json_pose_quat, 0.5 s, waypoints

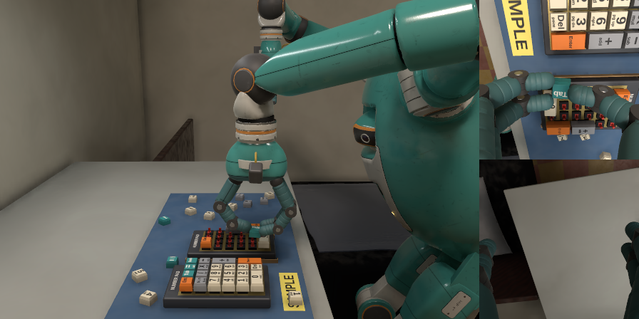R 392 -133 221, 0 0 -100, 0 100 0, 126, tips 0 -75 146, 12 74 147, -12 74 147. L 385 450 72, 0 1 -100, 100 2 0, 12, tips 0 16 130, 12 -12 131, -12 -12 131. Camera 337 1071 349, 11 -96 -25, -99 -12 -1
{"right": {"position": [0.392, -0.133, 0.221], "rotation": [0.000, -0.001, -1.000, 0.000], "gripper": 0.126, "thumb": [0.000, -0.075, 0.146], "index": [0.012, 0.074, 0.147], "middle": [-0.012, 0.074, 0.147]}, "left": {"position": [0.385, 0.450, 0.072], "rotation": [0.004, -0.701, -0.714, -0.001], "gripper": 0.012, "thumb": [0.000, 0.016, 0.130], "index": [0.012, -0.012, 0.131], "middle": [-0.012, -0.012, 0.131]}}

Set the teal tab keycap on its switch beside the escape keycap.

{"left": {"position": [0.439, 0.421, 0.071], "rotation": [0.004, -0.266, -0.964, -0.003], "gripper": 0.000, "thumb": [0.000, 0.013, 0.128], "index": [0.012, -0.009, 0.130], "middle": [-0.012, -0.010, 0.130]}}
